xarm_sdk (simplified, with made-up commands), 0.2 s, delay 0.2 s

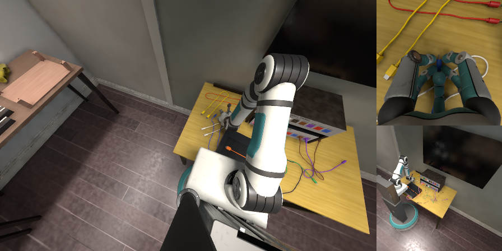R 539 133 787, 63 17 -75, -43 -73 -53, 22, tips 0 -24 146, 23 -8 147, 6 10 144, 12 -17 93, -12 -3 144. Base. Camera -2 210 1637, 39 16 -91, 37 -93 0
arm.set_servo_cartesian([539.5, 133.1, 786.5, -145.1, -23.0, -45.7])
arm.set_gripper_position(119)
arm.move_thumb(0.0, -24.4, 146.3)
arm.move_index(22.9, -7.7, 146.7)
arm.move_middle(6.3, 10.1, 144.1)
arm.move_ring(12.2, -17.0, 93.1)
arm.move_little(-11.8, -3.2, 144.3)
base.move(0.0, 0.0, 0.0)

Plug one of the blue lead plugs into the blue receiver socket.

arm.set_servo_cartesian([541.6, 134.5, 819.3, -144.7, -23.2, -45.8])
arm.set_gripper_position(36)
arm.move_thumb(0.0, -24.5, 146.3)
arm.move_index(23.0, -7.9, 146.7)
arm.move_middle(-1.4, 3.7, 138.3)
arm.move_ring(12.0, -16.7, 93.6)
arm.move_little(-4.0, 2.6, 138.9)
base.move(-0.1, -0.2, 0.0)
